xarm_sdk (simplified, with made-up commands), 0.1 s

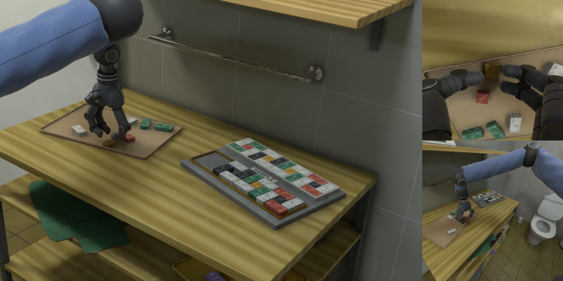R 821 -76 37, -1 1 -100, -5 100 1, 26, tips 0 -25 159, 15 24 161, -15 24 161. Base. Camera -149 -1284 793, 69 57 -44, 66 -75 5
arm.set_servo_cartesian([820.8, -75.9, 37.4, 179.4, -0.4, -177.1])
arm.set_gripper_position(147)
arm.move_thumb(0.0, -25.2, 158.9)
arm.move_index(15.2, 23.7, 160.7)
arm.move_middle(-15.2, 23.6, 160.5)
base.move(0.0, 0.0, 0.0)

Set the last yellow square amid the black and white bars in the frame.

arm.set_servo_cartesian([821.0, -75.9, 29.7, 179.4, -0.5, -177.1])
arm.set_gripper_position(148)
arm.move_thumb(0.0, -25.4, 159.0)
arm.move_index(15.2, 23.2, 160.6)
arm.move_middle(-15.2, 23.2, 160.5)
